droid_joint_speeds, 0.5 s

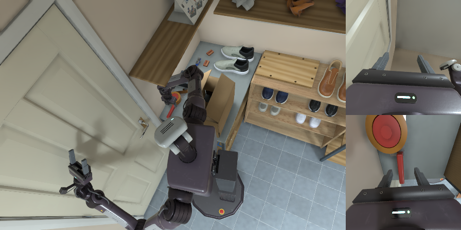R joints 37 76 -69 79 -57 -4 12, 381 -514 927, 1 3 -100, -97 23 -1, 60. L joints 44 29 -22 97 -2 55 -71, 510 102 1609, -17 -60 78, -94 35 6, 80. Torso joints 929. Base. Camera -129 197 2394, 29 -37 -88, -95 -20 -23

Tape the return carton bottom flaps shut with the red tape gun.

[0.01, -0.05, 0.00, -0.10, -0.02, -0.01, -0.01, 0.45, 0.00, 0.00, 0.00, 0.00, 0.00, 0.00, 0.00, 0.27, 0.000, 0.000, 0.000, 0.000]
